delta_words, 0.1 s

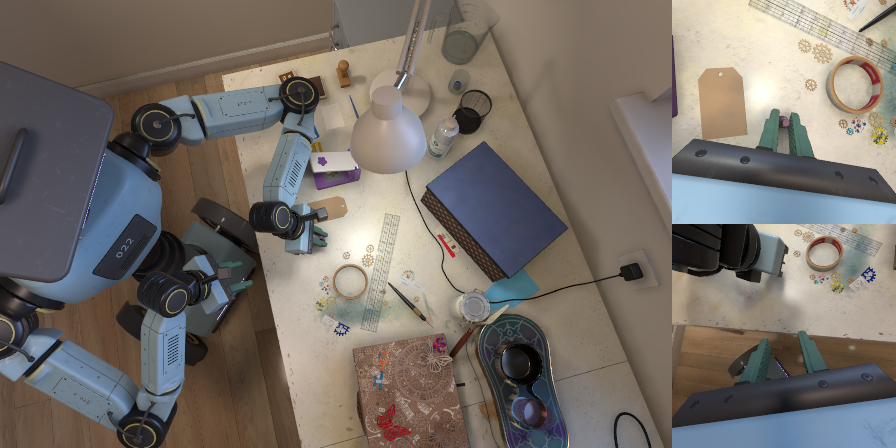R -213 969 153, 49 82 30, 52 0 -85, 39. L -34 1072 261, 51 86 -2, -5 0 -100, 14. Camera 1099, 0 96 27, 100 0 0

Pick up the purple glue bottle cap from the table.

R right 0 L down 5 tipaway 0 close 14
